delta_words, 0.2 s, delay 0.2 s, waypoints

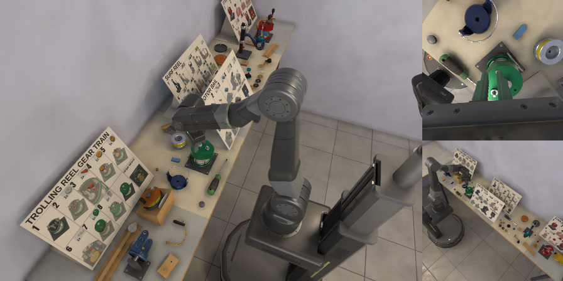R -65 870 681, 0 100 0, -50 0 86, 14. Base. Camera 1822, 0 77 64, 100 0 0

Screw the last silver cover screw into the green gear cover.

R left 7 up 15 near 47 ccw 13 B500500500
